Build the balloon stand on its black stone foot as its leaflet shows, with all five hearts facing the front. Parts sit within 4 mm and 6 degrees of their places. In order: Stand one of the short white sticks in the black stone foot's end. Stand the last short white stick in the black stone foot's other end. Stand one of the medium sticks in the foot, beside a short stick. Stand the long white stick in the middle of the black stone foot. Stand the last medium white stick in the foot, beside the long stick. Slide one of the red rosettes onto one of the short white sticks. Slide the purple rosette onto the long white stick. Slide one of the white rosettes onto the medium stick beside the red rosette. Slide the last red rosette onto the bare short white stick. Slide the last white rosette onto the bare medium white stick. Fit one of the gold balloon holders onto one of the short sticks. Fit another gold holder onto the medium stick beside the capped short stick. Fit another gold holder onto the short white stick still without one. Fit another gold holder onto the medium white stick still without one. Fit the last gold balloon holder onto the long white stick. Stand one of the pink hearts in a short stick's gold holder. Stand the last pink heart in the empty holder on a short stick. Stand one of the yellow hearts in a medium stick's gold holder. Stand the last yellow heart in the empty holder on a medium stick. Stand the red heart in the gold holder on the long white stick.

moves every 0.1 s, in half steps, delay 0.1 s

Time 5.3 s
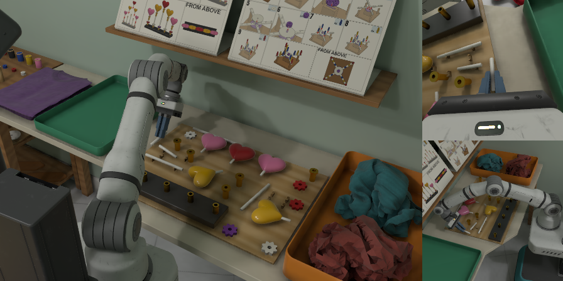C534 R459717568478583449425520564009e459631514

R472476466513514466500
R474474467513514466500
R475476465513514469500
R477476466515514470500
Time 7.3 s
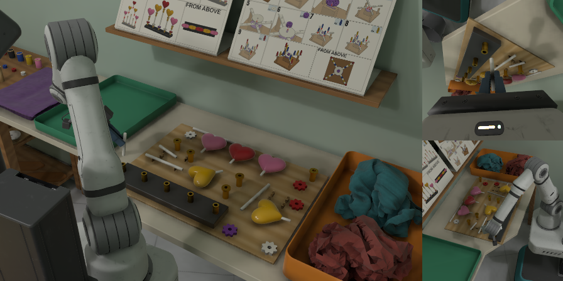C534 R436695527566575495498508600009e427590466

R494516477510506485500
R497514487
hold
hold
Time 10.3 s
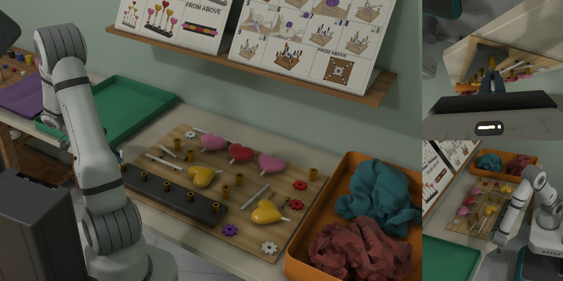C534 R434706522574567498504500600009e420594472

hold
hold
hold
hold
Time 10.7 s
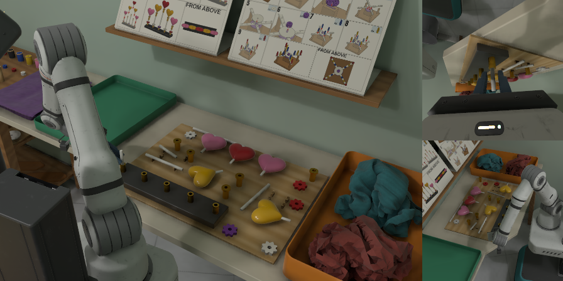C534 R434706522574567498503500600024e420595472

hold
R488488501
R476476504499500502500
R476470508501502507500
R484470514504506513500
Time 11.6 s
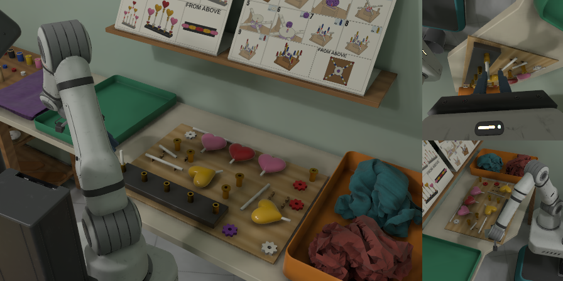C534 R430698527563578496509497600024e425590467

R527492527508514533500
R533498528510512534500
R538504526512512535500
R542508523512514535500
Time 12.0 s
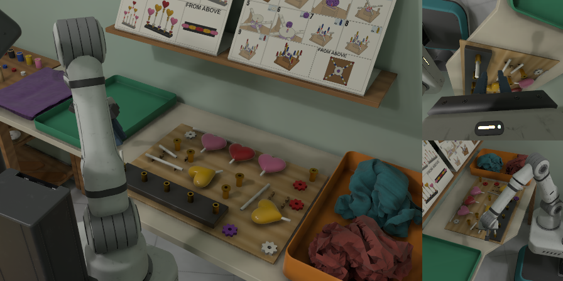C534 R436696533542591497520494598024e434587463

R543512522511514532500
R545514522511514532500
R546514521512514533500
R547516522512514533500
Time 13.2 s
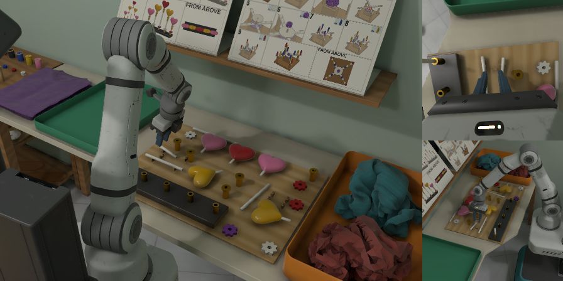C534 R465706546474594522555496583024e459589467

R530530511511512519500
R521532508509508513500
R511522505505504507500
hold
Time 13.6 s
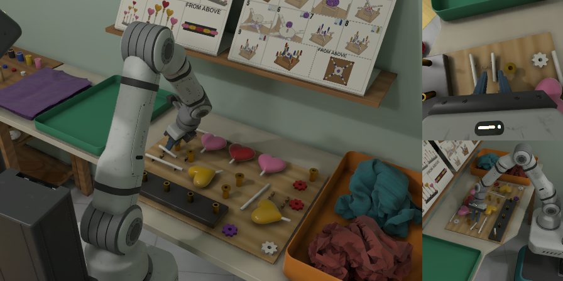C534 R472713549462587532562499578024e468593473

hold
hold
R498514499
R498526499
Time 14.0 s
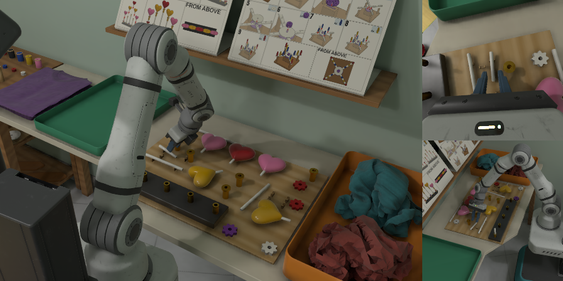C534 R473714549461586533563499578024e469594474

R500530500
R500526500
R499520497
R500512500
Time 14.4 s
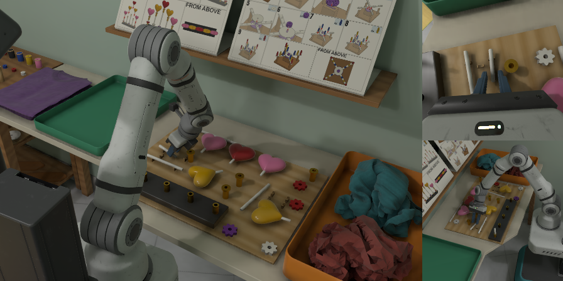C534 R472719549461586532563499578024e470596477

R500504500
hold
hold
R500500500
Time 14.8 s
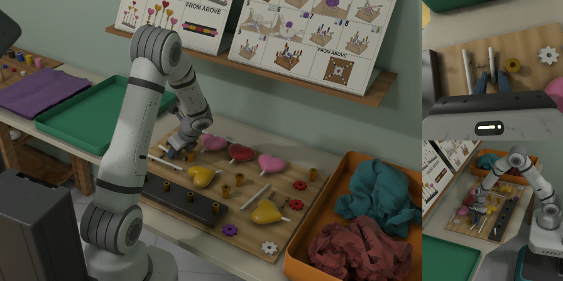C534 R472721549461586532563499578024e470597478

R500500500500500500476
hold
hold
hold
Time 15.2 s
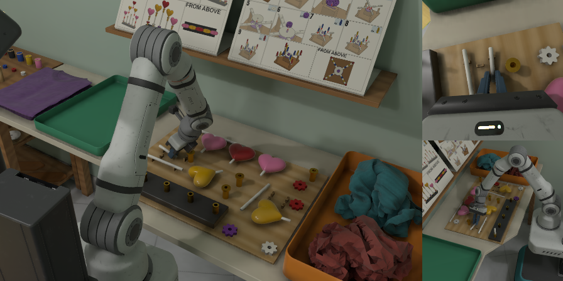C534 R472721549461586533563499578010e470597478

hold
hold
hold
hold
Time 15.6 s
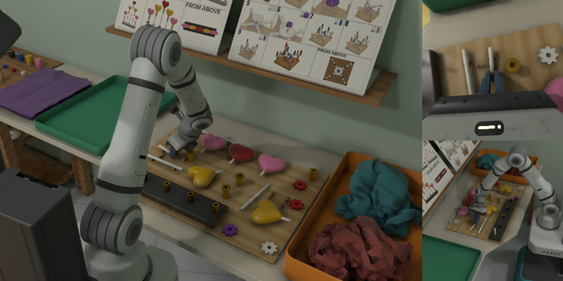C534 R472721549461586533563499578008e470597478

R500478496501500498500
R502460492503502495500
R504460482509506487500
R509476473513508478500
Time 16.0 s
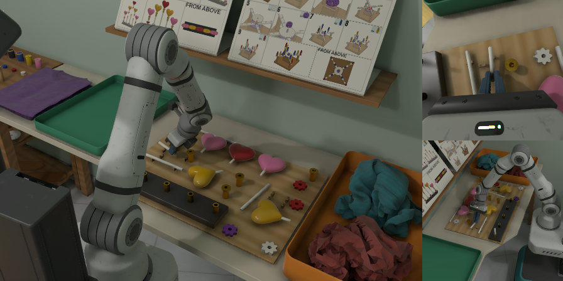C534 R473716548464587535564495577008e469594475

R513486464516510472500
R516488459513510469500
R520490456510512467500
R523490454506512465500
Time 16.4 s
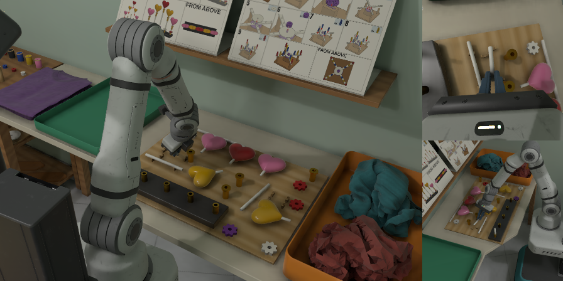C534 R476712540485588546566474571008e462587463

R527490451503510463500
R530488450498510463500
R530490448494512463500
R531490446491512464500
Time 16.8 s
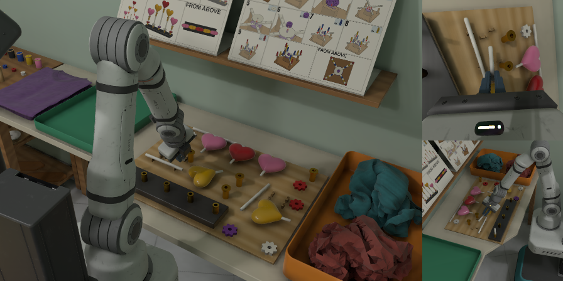C534 R481710530513587547562456565008e456583452

R531488446488510465500
R530486444483510467500
R528484445479512471500
R524482447475514474500
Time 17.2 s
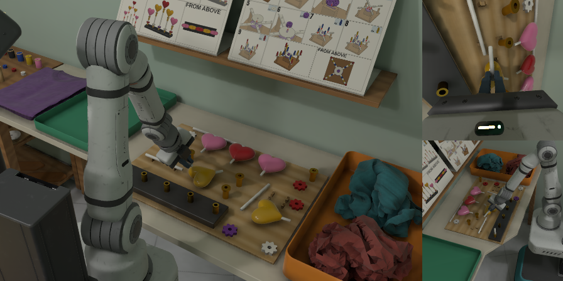C534 R488707518538585537555448565008e452581445

R522480448471514477500
R521478450470514480500
R520478452469514482500
R521478454468512484500
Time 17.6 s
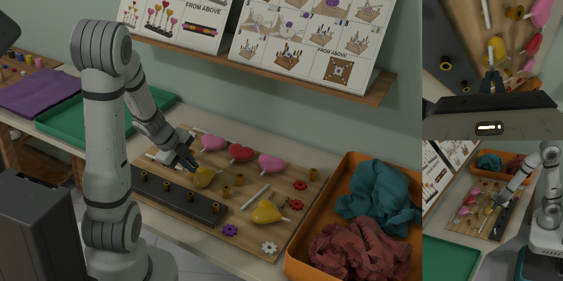C534 R492703507554583515554453570008e450581442

R522480457467512486500
R522480457467514486500
R521480459467514486500
R520480461466514487500
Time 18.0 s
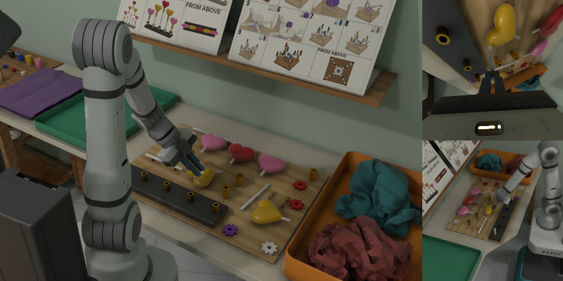C534 R497698497562577490556465575008e450581444

R522480462468514488500
R522480462468514488500
R520480461466514487500
R519482462465514489500
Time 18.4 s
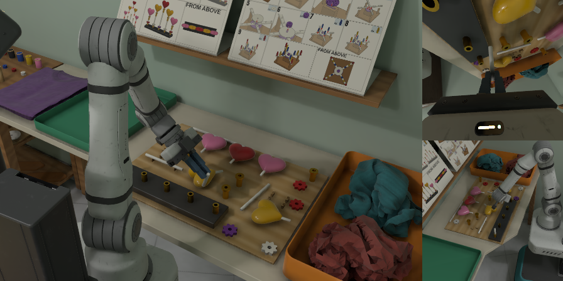C534 R501694488566567466562478576008e451582450

R518482464465514489500
R518484464467514490500
R516486468469514491500
R514492471470512492500
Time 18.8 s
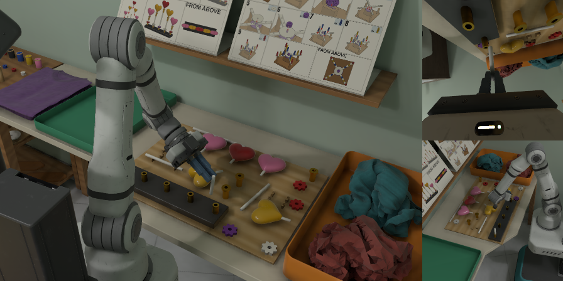C534 R505691481566550444568492573008e454585459

R511504479477510493500
R508512484483506494500
R504510491490504497500
hold
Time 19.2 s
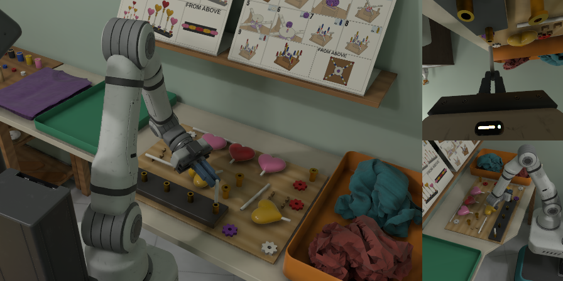C534 R507691477564538433572499569008e457589469

hold
hold
R499502502
R498506504
R497508505
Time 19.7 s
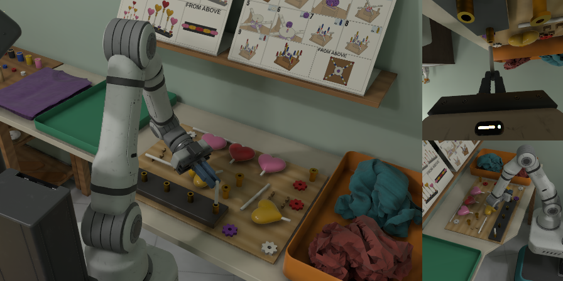C534 R507692476563537432573500568008e458590470

R498506504
R499504502
R500506500
R500510500
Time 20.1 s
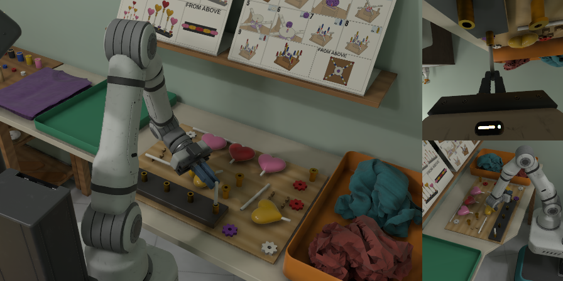C534 R507694477563537432573500568008e458591472

R501512498
R501512498
R498512499
R498512499
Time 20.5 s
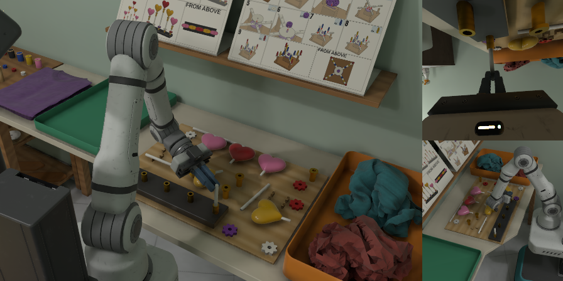C534 R507696477563537432573500568008e459592474

R500512500
R500510500
R500510500
R498512499
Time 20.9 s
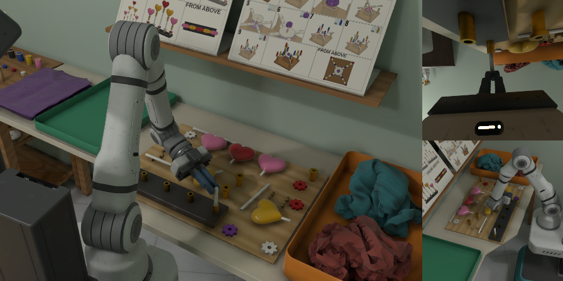C534 R507699477563537432573500568008e459593476

R500512500
R500512500
R500510500
hold
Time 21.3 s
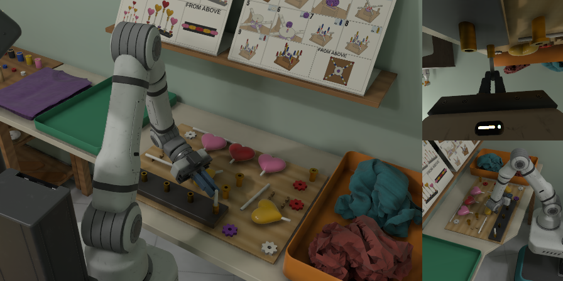C534 R507701477563537432573500568008e460595479

hold
R500500500
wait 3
R500500500500500500516
hold
hold
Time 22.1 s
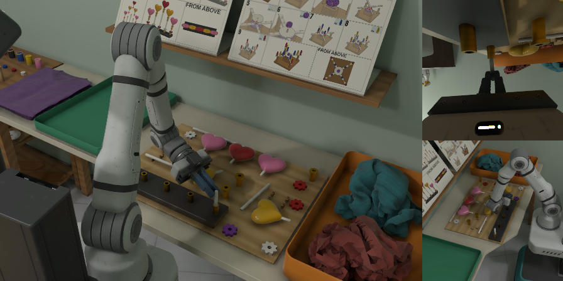C534 R507701477563537432573500568009e460595479

hold
hold
hold
R486492515503500499500
R476486530507502499500
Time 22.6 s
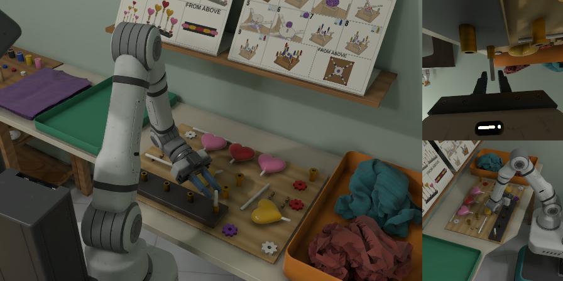C534 R507701477563537432573500568024e460595479

R481490529515506501500
R496496521523510503500
R507500513530514502500
R510504512533514501500
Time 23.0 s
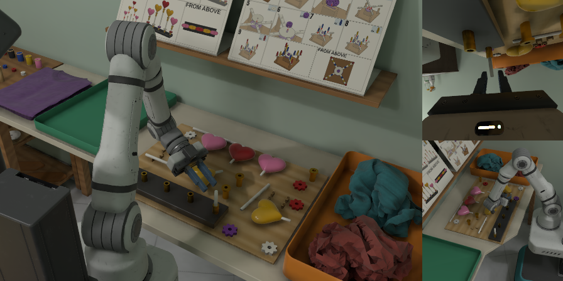C534 R504699483561545434576493565024e458593476

R515506510535514502500
R518506509535514502500
R519506507535514502500
R519508507535514502500
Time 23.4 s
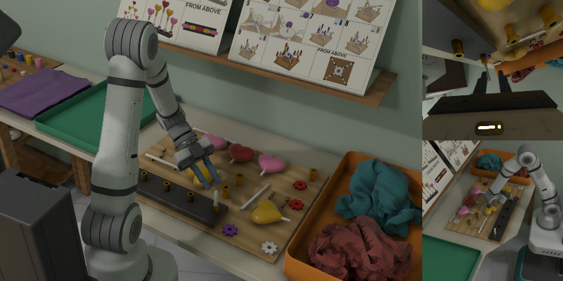C534 R507700485553561441582479553024e459589468

R519508507535514502500
R521506508534514499500
R521506511534514499500
R521508511535514502500
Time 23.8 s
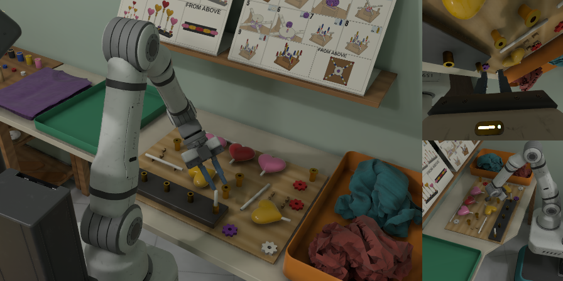C534 R511702486547575453587468537024e460586460

R522508509535516502500
R522506509535516502500
R523506512535514502500
R523506512533514501500
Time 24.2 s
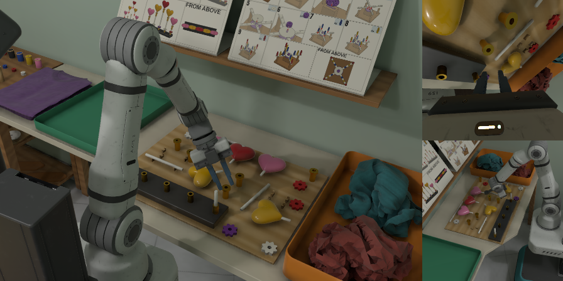C534 R515703488542584467590462520024e461584453

R522506513533516501500
R522506513533516501500
R525506513536516500500
R525506513536514500500
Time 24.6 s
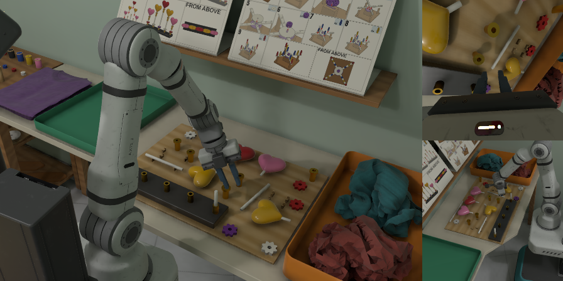C534 R521705491538591486592461498024e462583448

R524504514533514501500
R524504514533516501500
R526506515533516501500
R526506515534516499500
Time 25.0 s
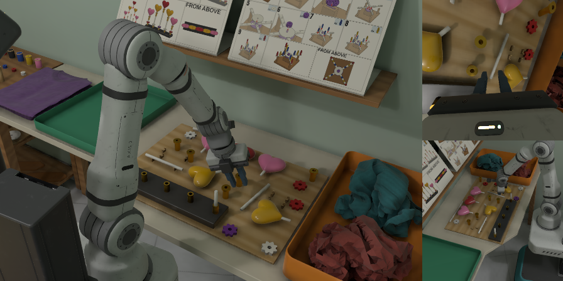C534 R526706494537593505591465478024e463582445

R526506515534516499500
R526504515535516502500
R527504513535516502500
R529504514533516501500
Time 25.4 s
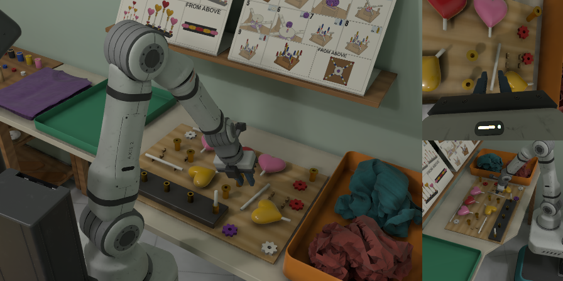C534 R532707497539589524587473459024e466583444

R529506514533516501500
R527506513532516503500
R526506511532514503500
R524508510528512503500
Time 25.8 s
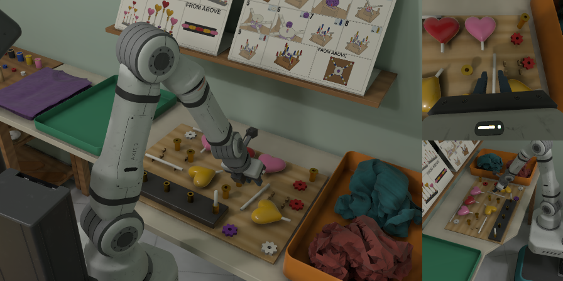C534 R538709500541582540582487444024e471584445

R519518507523510503500
R514524507517508502500
R507518504509504500500
hold
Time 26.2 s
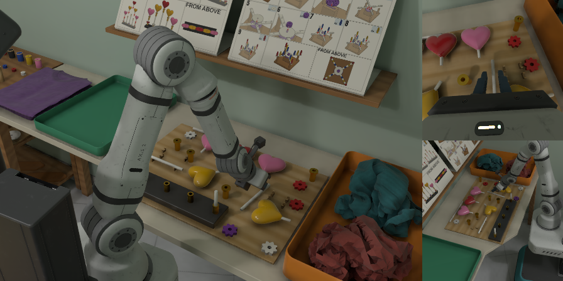C534 R542712502543575551577499436024e479587448

hold
hold
R500512500
R500526500
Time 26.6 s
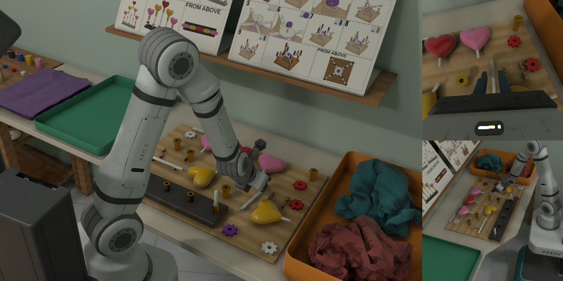C534 R542713502544574552577499436024e480588448

R500532500
R500528500
R500520500
R500512500
